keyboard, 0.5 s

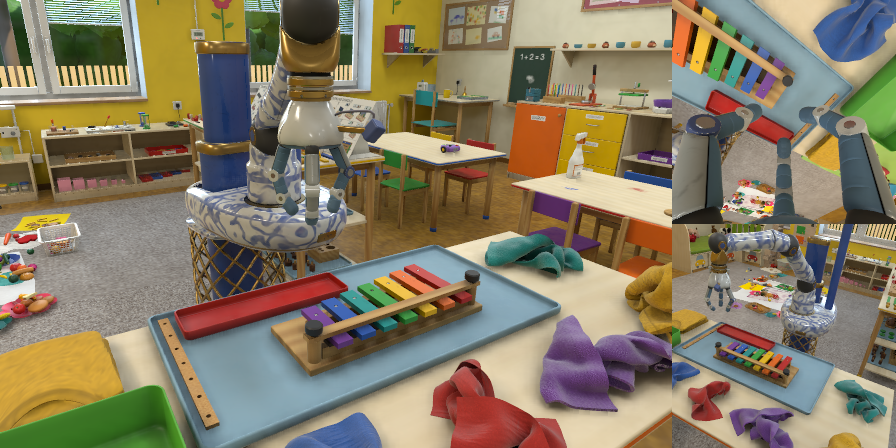R -34 202 623, -1 100 1, -82 0 -58, 46, tips 0 -37 146, 24 14 147, -25 14 147. Base. Camera 466, 0 34 94, 100 -1 0

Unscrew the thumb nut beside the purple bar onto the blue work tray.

> d4 f104 s8 k1 e57 x16 thumb 0 7 0 index -7 -4 -1 middle 7 -4 -1
